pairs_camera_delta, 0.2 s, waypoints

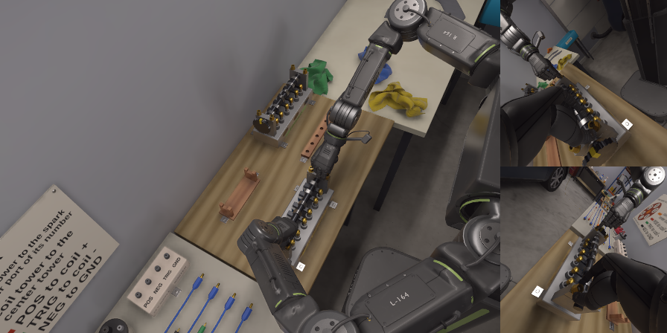R 232 24 1103, 12 52 84, -61 71 -35, 5, tips 13 27 104, 13 51 106, 6 37 62, -8 34 55, -18 33 50. L 101 205 982, 8 57 82, -64 66 -40, 14, tips 12 -21 105, 12 -58 105, 5 -37 62, -8 -34 55, -18 -32 50. Base. Camera 1108, -10 -55 -83

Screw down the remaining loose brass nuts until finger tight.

R: position x=-1 y=-1 z=+0 rotation rx=+0.1 ry=+0.5 rz=+0.6 grip=-5 thumb thumb_x=+3 thumb_y=+23 thumb_z=-10 index index_x=+5 index_y=-24 index_z=-12 middle middle_x=+0 middle_y=+0 middle_z=-2 ring ring_x=+0 ring_y=+0 ring_z=-2 little little_x=+0 little_y=+0 little_z=-2 | L: position x=+0 y=+0 z=+0 rotation rx=+0.0 ry=+0.1 rz=+0.0 grip=+1 thumb thumb_x=+0 thumb_y=+0 thumb_z=+0 index index_x=+0 index_y=+0 index_z=-1 middle middle_x=+0 middle_y=+0 middle_z=+0 ring ring_x=+0 ring_y=+0 ring_z=+0 little little_x=+1 little_y=+0 little_z=-1 | base forward=+0 left=+0 turn_left=+0.0
